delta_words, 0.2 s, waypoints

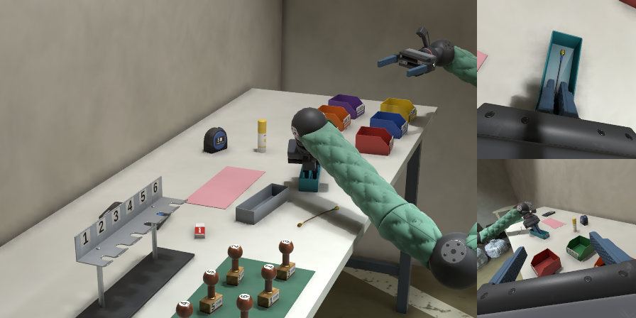R 479 535 2348, -80 10 -58, -59 -6 80, 110. L 193 728 1950, 9 81 58, 99 0 -16, 10. Camera 746, 0 33 94, 100 0 0

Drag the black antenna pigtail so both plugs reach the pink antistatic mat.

R right 0 tipaway 0 L right 0 close 10
